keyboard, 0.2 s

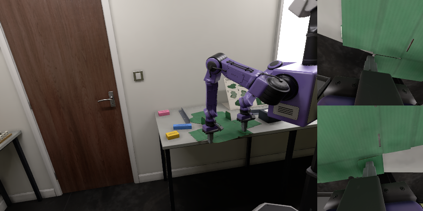R 537 674 1169, 0 100 0, 95 0 31, 0. L 279 690 1083, -1 100 0, 95 1 32, 0. Base. Camera 695, -3 35 94, 100 10 0

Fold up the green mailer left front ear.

L> d1 r14 w1
